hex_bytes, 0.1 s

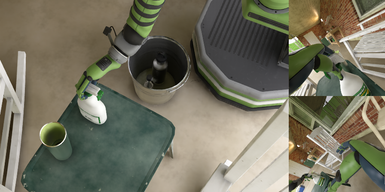R 32 1098 1244, -18 14 -97, -98 6 20, 118, tips 15 -28 141, 23 110 144, 6 110 144. L -140 1193 526, -30 90 -30, 64 43 64, 30, tips 14 -19 148, 23 -64 143, 6 -64 144. Camera 1834, 3 92 39, 100 -3 0

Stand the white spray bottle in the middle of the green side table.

8008008008008008000008008008008008008008008008008037DC7AD800800800DED800800800800800800800800800
